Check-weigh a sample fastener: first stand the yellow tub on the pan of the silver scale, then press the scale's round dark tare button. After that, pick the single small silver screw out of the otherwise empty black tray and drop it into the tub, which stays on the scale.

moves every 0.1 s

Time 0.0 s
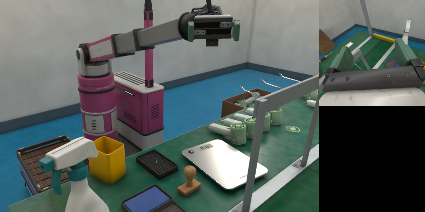C522 R532518406486507401401504514094e524520474

R499498500500500500497
R493502501501501499500
R485508502503502499494
R475516502505504498500
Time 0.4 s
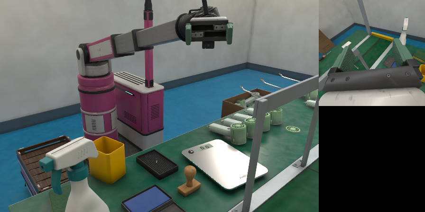C522 R528521406484510402402504517085e522521474

R466524503508505497494
R459529504510506496500
R456531505510507496493
R455531505510507496500
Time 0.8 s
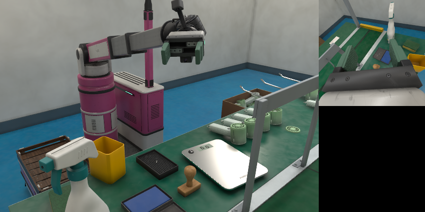C522 R511534408476525406404507527072e510526474

R456531505511507496494
R456531504511507496500
R456531504511507496494
R456532505512507496500
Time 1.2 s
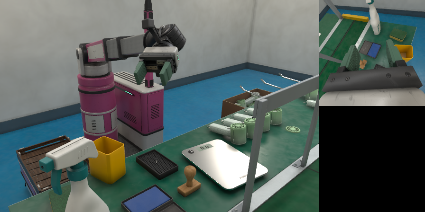C522 R492549409469541415408507537060e496532473

R457532506512507496494
R457532505512507495500
R458532505512507495495
R459533505512506496500
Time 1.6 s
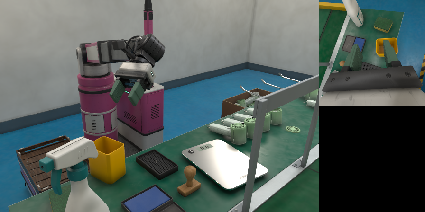C522 R474564411464558427412505548049e482538470

R459534505512506496496
R461534506512506495500
R464533506512506495500
R471528504510505496500
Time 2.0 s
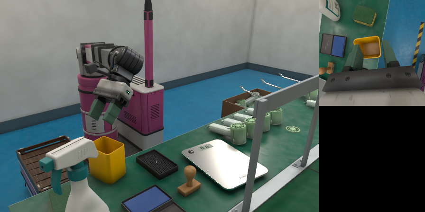C522 R458579413463572441417502555045e468546466

R480520503508503497500
R488511502
R495503501502501500500
hold
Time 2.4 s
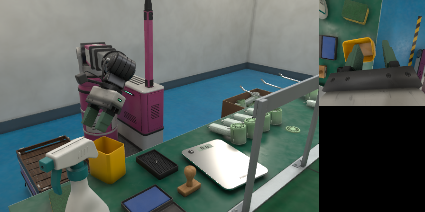C522 R454584414462576447418500557045e463549463

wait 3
R499498501
R499497501
hold
hold
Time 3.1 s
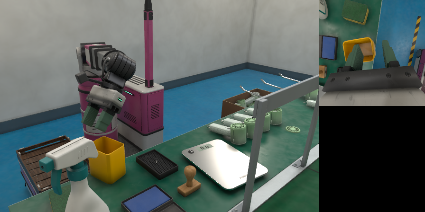C522 R454583414462576447418500557045e463549463

R499499500500500499497
R497505497
R496513494
R497519494500500500489
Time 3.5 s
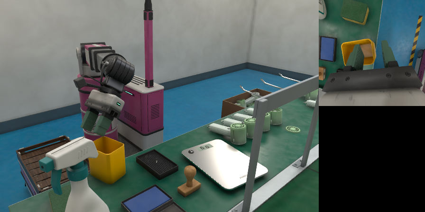C522 R453587412463576447418500557032e462551462

R498521496500500500482
R498518498
R499514499
R499508500
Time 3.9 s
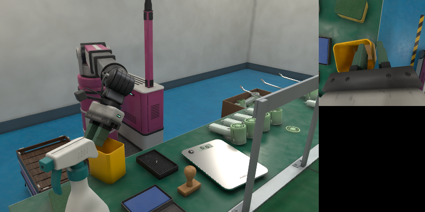C522 R453595411463576447418500557024e462559461

hold
hold
R499498501500500500476
hold
hold
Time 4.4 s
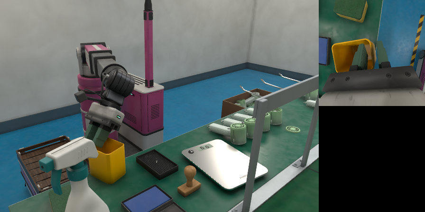C522 R453595411463576447418500557009e462560461

hold
hold
hold
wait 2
R500487500500498500500
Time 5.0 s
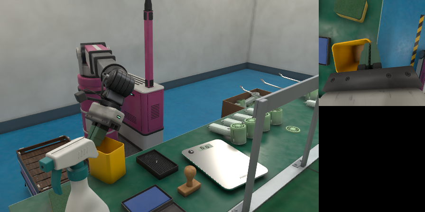C522 R453595411463576447418500557002e462560461

R502475500500494500500
R508463500500490500500
R515456500499488500500
R529460499499486500500
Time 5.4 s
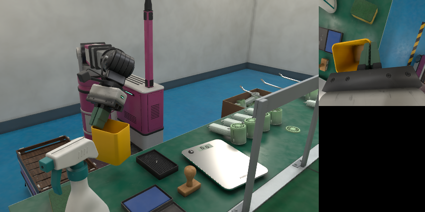C522 R458579411471576441410500544002e462547463

R543471498500484499500
R551485498500485500500
R554494498500487500500
R556498498500487500500
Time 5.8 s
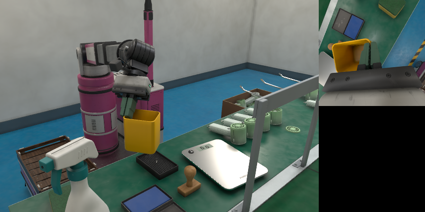C522 R481574410484576437403499524002e476541464

R555499499500487499500
R555499499499487499500
R556499499499487499500
R555500499500487500500
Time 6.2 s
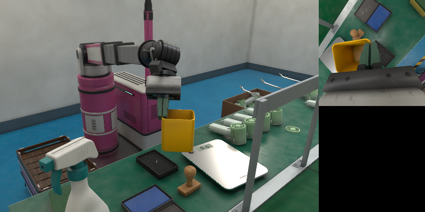C522 R505574410497575434400500504002e492541464

R555502499500487500500
R555504499500486499500
R554506499500486499500
R550511499500487500500
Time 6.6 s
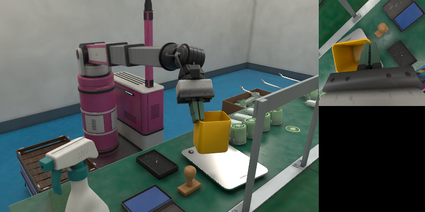C522 R530577410510576435401500484002e509543463

R543516499500488500500
R531522500500489499500
R518526501500491499500
R507523501500495500500
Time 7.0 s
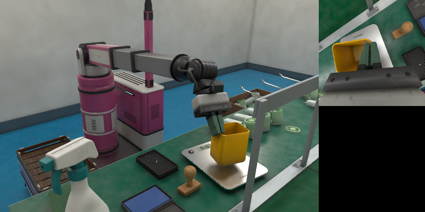C522 R542588410520576437405500470002e518552461

R501514500500498500500
R499505500
hold
hold
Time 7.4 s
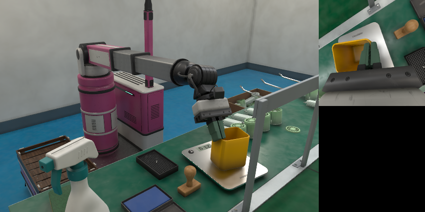C522 R542591410520575438405500469002e518555461

hold
hold
hold
R498498500
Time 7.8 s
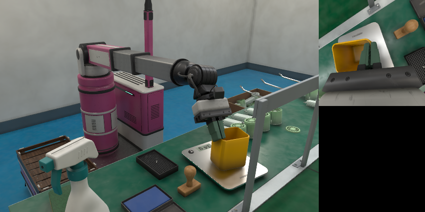C522 R542591409520576438405500469002e518555461

hold
hold
hold
R499498500500500500524
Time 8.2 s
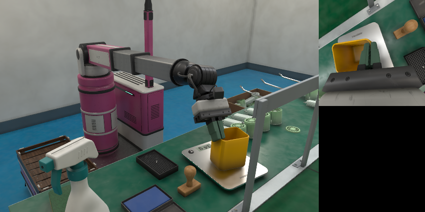C522 R542591409520576438405500469002e518555461

R498496500
R498488500
R497479502500500499516
R490475512
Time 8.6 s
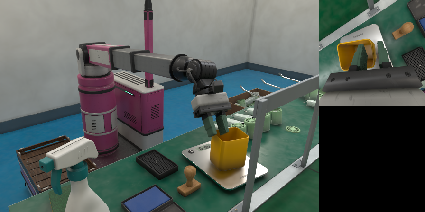C522 R541585410521575438405500469026e517552461

R480477524500500500492
R472490533
R470506535500500500491
R476525529
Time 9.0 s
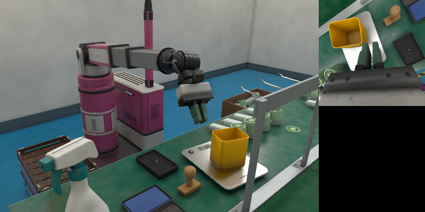C522 R529584424520575438405500469008e507549473

R484539519500500500492
R492545509
R497543502
R500534500
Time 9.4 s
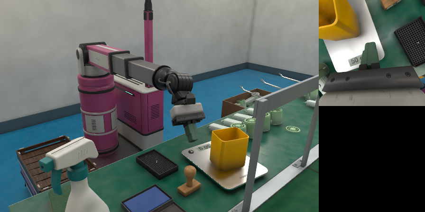C522 R527604427520576438405500469000e503565478

R500522501500499500500
R499509501
hold
R499499500
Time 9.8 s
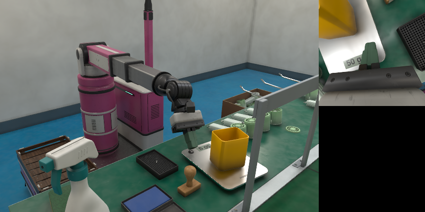C522 R527608427521575438405500468000e503571478

hold
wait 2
R499499501
R499501501
R500503501
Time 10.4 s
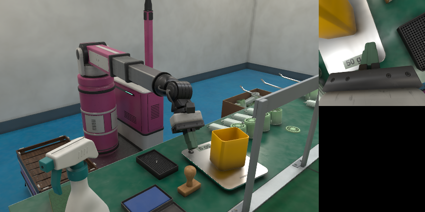C522 R527609427521575438405500468000e503572479

R500503501
R499502501
R499501501
R499501500
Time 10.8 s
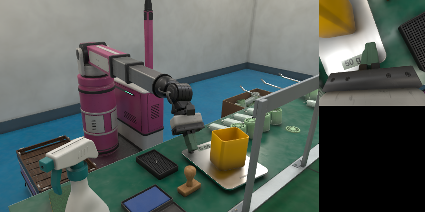C522 R527611427521575438405500468000e503573479

R499502500
R499498500
hold
hold
hold
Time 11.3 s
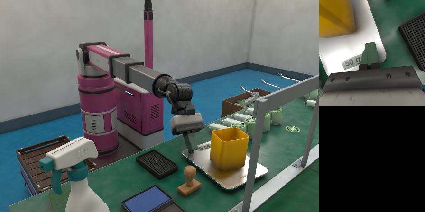C522 R527610427521575438405500468000e503573479

hold
hold
R495493498500501499500
R489487496500502499510
R480486492500503500509
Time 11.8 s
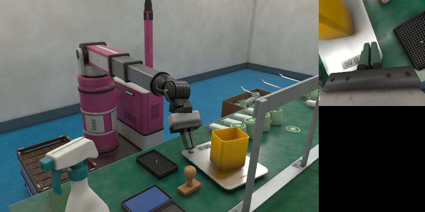C522 R524607426520575437405501470010e501571478

R470489487500504500517
R463494483500505500500
R460497482500505500517
R462500483500504500500
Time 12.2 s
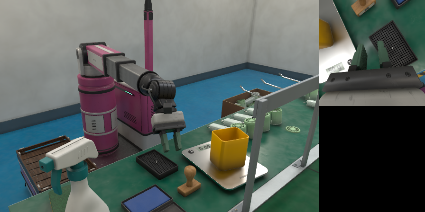C522 R508606418516576436403501477027e490569472

R467502486500504500500
R475503489
R484504493500502500500
R491502497
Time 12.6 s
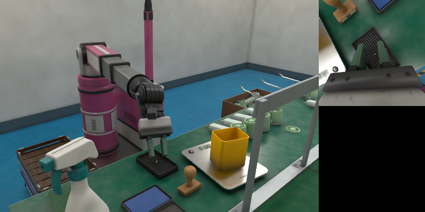C522 R499608414514576436402501480027e482571468

hold
hold
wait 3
R501499501
hold
